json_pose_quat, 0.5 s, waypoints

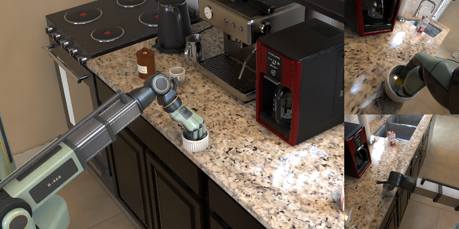R 506 479 29, 4 18 -98, 92 -40 -3, 12, tips 15 27 125, 15 65 126, 6 43 67, -10 41 60. Camera 859 -1037 1173, -23 80 -56, 97 22 -7
{"arm": {"position": [0.506, 0.479, 0.029], "rotation": [0.063, -0.833, -0.546, -0.065], "gripper": 0.012, "thumb": [0.015, 0.027, 0.125], "index": [0.015, 0.065, 0.126], "middle": [0.006, 0.043, 0.067], "ring": [-0.010, 0.041, 0.060]}}

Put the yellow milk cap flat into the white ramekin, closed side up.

{"arm": {"position": [0.507, 0.479, 0.033], "gripper": 0.015, "thumb": [0.015, 0.025, 0.125], "index": [0.015, 0.067, 0.126], "middle": [0.006, 0.044, 0.067], "ring": [-0.010, 0.042, 0.060]}}
